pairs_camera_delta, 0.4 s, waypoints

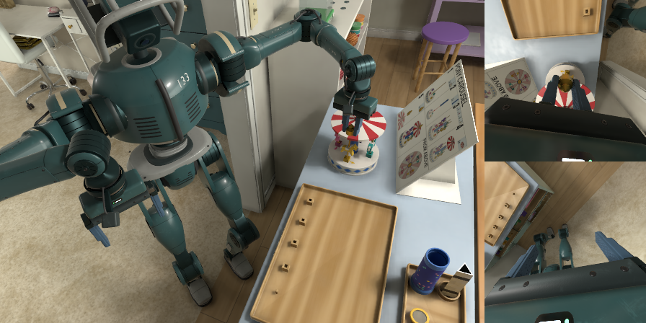R -225 131 701, 11 69 72, -84 45 -30, 110. L 330 -98 1033, 11 70 71, -75 -41 52, 26. Base. Camera 940, -11 -69 -72

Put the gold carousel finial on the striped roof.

R: position x=+0 y=+0 z=+0 | L: position x=+44 y=-94 z=+30 rotation rx=-2.5 ry=-16.7 rz=-17.4 grip=-26 | base forward=+0 left=+0 turn_left=+0.0
